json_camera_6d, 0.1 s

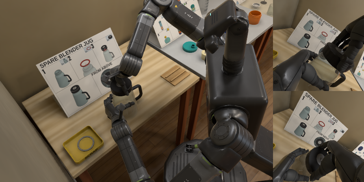R -78 -22 1037, 7 66 75, -55 -59 58, 94, tips 10 -10 123, 23 101 126, 6 99 125, -13 96 121, -27 93 108. L -74 43 1094, 40 -42 81, 91 26 -32, 96, tips 15 14 122, 21 -103 125, 4 -101 126, -12 -101 123, -27 -96 107. Base. Camera 940, -8 -66 -75
{"right": {"position": [-0.078, -0.022, 1.037], "rotation": [-0.830, 0.455, -0.323, -0.553, -0.595, 0.583], "gripper": 0.094, "thumb": [0.010, -0.010, 0.123], "index": [0.023, 0.101, 0.126], "middle": [0.006, 0.099, 0.125], "ring": [-0.013, 0.096, 0.121], "little": [-0.027, 0.093, 0.108]}, "left": {"position": [-0.074, 0.043, 1.094], "rotation": [0.077, -0.867, -0.492, 0.912, 0.261, -0.316], "gripper": 0.096, "thumb": [0.015, 0.014, 0.122], "index": [0.021, -0.103, 0.125], "middle": [0.004, -0.101, 0.126], "ring": [-0.012, -0.101, 0.123], "little": [-0.027, -0.096, 0.107]}, "base": [0.000, 0.000, 0.000]}

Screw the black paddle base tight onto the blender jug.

{"right": {"position": [-0.077, -0.021, 1.039], "rotation": [-0.842, 0.443, -0.307, -0.534, -0.608, 0.587], "gripper": 0.079, "thumb": [0.021, 0.014, 0.127], "index": [0.020, 0.090, 0.128], "middle": [0.004, 0.089, 0.125], "ring": [-0.013, 0.091, 0.122], "little": [-0.027, 0.095, 0.107]}, "left": {"position": [-0.075, 0.043, 1.095], "rotation": [0.068, -0.870, -0.488, 0.917, 0.247, -0.313], "gripper": 0.087, "thumb": [0.018, -0.013, 0.127], "index": [0.020, -0.095, 0.127], "middle": [0.004, -0.093, 0.126], "ring": [-0.012, -0.099, 0.123], "little": [-0.028, -0.097, 0.107]}, "base": [0.000, 0.000, 0.000]}
